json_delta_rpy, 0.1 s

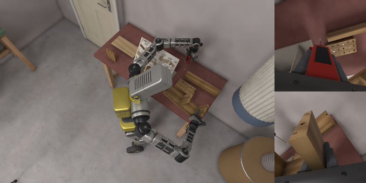R 560 -55 126, 60 77 -21, 64 -62 -46, 20. L 542 385 272, 0 1 -100, 26 -97 -1, 42. Base. Camera 4 -500 1580, 3 43 -90, 99 -11 -2

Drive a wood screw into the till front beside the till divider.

{"right": {"position": {"x": -10.1, "y": 9.7, "z": -1.8}, "rotation": {"roll": 5.3, "pitch": 5.3, "yaw": 0.2}, "grip": 0.00}, "left": {"grip": 0.29}}
